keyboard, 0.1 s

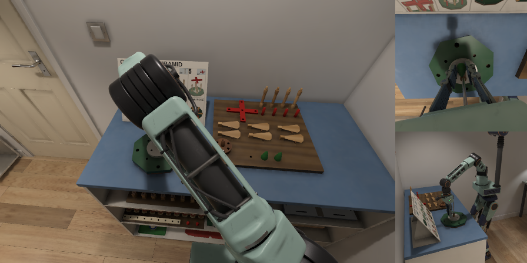R -170 596 527, 2 100 -9, 99 0 16, 26. Base. Head 5 48. Camera 680, 0 74 67, 100 0 0

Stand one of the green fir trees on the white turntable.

> f3 x26
